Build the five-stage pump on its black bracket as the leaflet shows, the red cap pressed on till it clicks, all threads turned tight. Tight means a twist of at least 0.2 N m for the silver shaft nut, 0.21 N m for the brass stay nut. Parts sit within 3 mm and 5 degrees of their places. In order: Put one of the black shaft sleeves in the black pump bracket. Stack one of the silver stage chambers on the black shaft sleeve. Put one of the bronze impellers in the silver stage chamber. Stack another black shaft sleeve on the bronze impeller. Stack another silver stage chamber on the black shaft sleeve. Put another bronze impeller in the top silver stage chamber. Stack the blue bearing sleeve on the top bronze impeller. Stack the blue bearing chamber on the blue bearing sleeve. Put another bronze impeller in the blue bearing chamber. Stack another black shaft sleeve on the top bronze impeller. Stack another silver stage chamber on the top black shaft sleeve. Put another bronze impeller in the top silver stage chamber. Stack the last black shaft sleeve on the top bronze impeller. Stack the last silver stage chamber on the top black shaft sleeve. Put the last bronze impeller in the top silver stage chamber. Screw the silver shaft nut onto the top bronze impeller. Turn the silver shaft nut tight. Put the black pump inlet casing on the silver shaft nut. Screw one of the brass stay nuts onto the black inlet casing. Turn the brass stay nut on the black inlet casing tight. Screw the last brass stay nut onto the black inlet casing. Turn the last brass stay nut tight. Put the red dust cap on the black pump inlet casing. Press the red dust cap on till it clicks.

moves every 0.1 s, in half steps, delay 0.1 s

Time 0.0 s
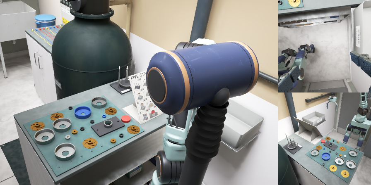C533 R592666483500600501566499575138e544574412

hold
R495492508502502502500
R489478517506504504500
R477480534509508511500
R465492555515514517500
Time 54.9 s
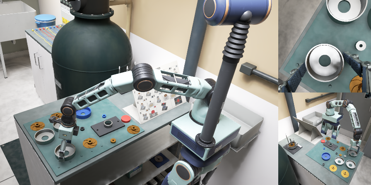C533 R425734464484599500503500600100e513622464

hold
R500500500
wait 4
R500500498
hold
hold
R500476500
R504450504500502500500
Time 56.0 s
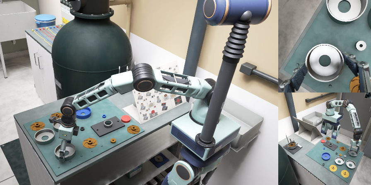C533 R425734464484599500503500600099e514621463

R512428529500508500500e520448502
R523424558500514500500
R531438579500518500500
R538454594500520498500
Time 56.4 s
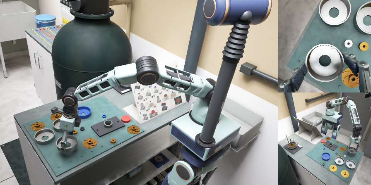C533 R429719472484599501511500599099e519608466

R540468596500520498500
R538470598502522500500
R540472596500522500500
R540470598500524498500
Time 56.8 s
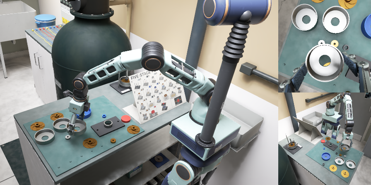C533 R437713493484599504527500596099e523598474

R540470600500524498500
R540472594500524500500e514476525
R540470596502524500500
R538470596502524500500
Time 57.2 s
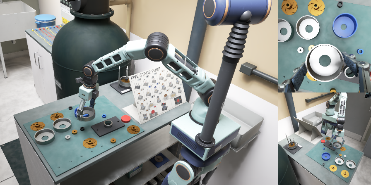C533 R446707515486599506544501590099e526592481

R538472596500526500500
R540472598500526498500
R540472598500526498500
R540472598502524500500
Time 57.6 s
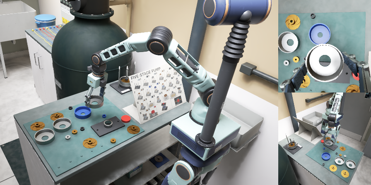C533 R454701537488599509561500579099e528590489

R542474598502524500500
R540474596500526500500
R538474598500526500500e501506536
R538474598500524500500e499508536
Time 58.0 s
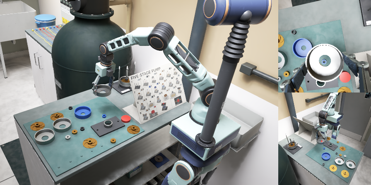C533 R463695559490599511575500566099e530589498

R540474598502524500500
R542474600502526500500
R540476598502526500500
R540474598502526500500
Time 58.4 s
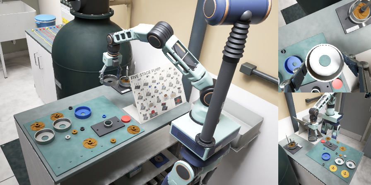C533 R472690581492599513586500550099e530592508

R540476598500524500500
R540478600500524502500
R540480598502522502500
R542480600502522500500
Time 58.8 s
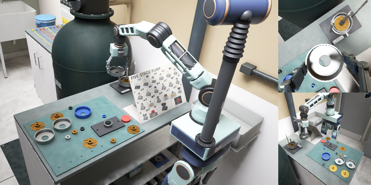C533 R481686603494599514594501533099e531597522

R540482598502522500500
R540486602502522500500
R540492602502522500500
R538500596502520502500
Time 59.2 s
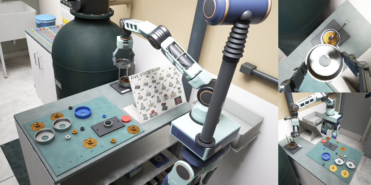C533 R490683625498599515599500517099e534609540

R526514568502512502500
R513524539
R503516514
hold
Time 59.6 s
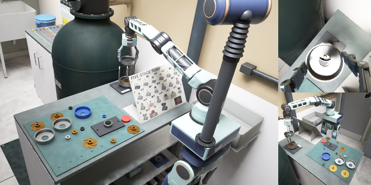C533 R495687638498599516600500509099e538618549

hold
hold
R500518500
R500540500
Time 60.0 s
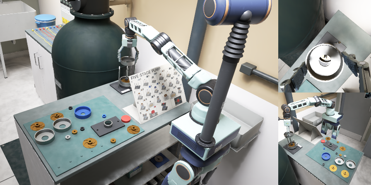C533 R495687638498599516600501510099e538618549

R500566500e484524499
R500580500e482530498
R502588500500500500500e484532501
R500586498e488532503
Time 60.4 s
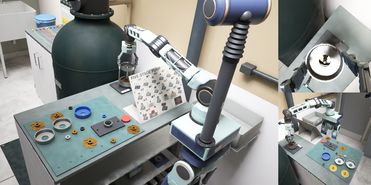C533 R495703638498599516600500510099e535625549

R500574498
R500556498
R500532500
R500518500
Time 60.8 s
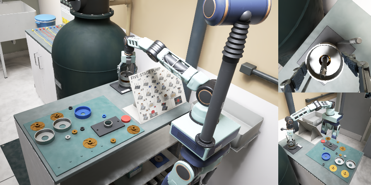C533 R495719638498599516600500510099e533631550

R500508500
R500504498
hold
R500498500
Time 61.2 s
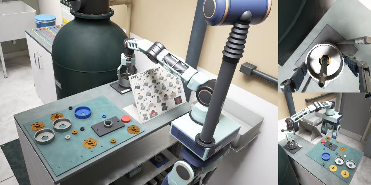C533 R495721638498599516600500510099e533631550

hold
hold
R500500500500500500513
hold
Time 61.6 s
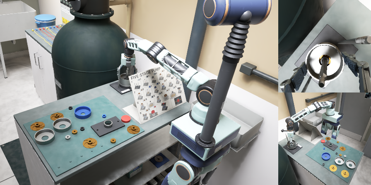C533 R495721638498599516600500510099e533632550

hold
hold
hold
hold
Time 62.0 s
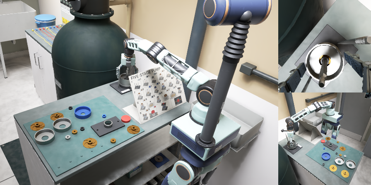C533 R495721638498599516600500510112e533632550

R500476500
R500448500
R500418498
R500404498
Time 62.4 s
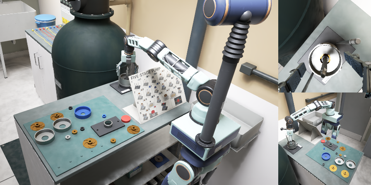C533 R495711638498599516600501510112e534626549

R500396498
R499396490
R491414461500504500500
R482438428502506500500
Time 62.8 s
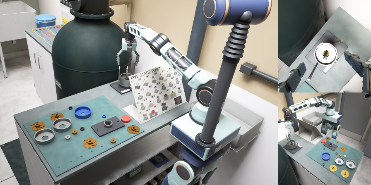C533 R494689634498599516600501508112e536615545

R476462408502508498500e466428405
R474482399502510498460
R468498399502510498460
R466506399502510498460
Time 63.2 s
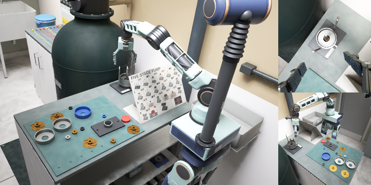C533 R488684613499598519600501502100e529600523

R466512399502510498460
R466516401502510498460
R466522399502510500470
R470524399502510498500e487492421
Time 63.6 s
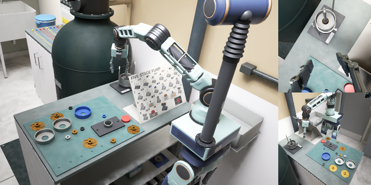C533 R481688591500598521600501494072e527594505

R474524399502510498500e489496419
R480524400504510498500e495496421
R493526399504510498500e501492422
R505530398502510500500e507492422
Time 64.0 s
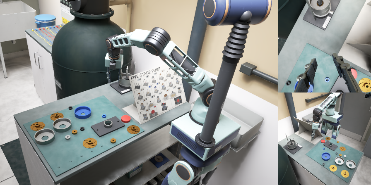C533 R477693568503597524599501486044e526593487

R518534403502510500500e512490427
R534536409502510498500
R548538412502510498500
R555538416502510498500
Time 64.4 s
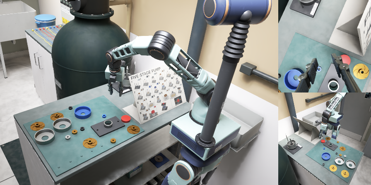C533 R484701547504596526598501478044e530590471

R561538421502510498500
R565538421502508498500
R567538423502508498500
R564538427502508498500e527500444
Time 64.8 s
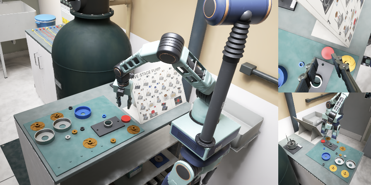C533 R498710530506596528596502472044e538587458

R562544429502508498500e523508448
R556552434500506498500e514512457
R536554457500504498500e496518478
R515546483e482518498
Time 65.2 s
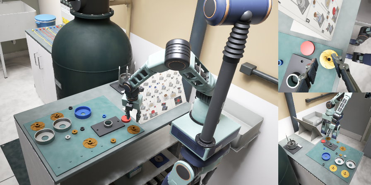C533 R509720517508595529595502468044e540589449

R504528494e484512505
Re494502503
R500500500
hold
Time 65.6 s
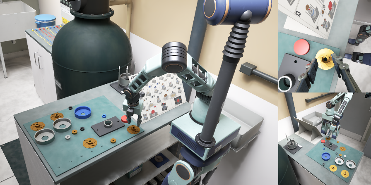C533 R510724516509595529595501468044e538591449

R500504500
R500524500
R500542500
R498540500
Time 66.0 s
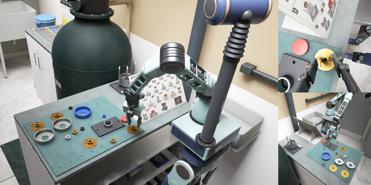C533 R510729516509595529595501467044e535594450

R500528500
R500514500
R500504500
R500502500500500500469
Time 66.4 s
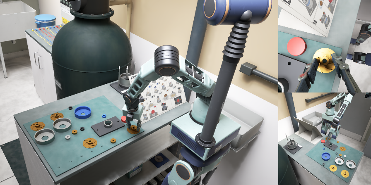C533 R510733516509595529595501467044e533596451

hold
hold
hold
hold
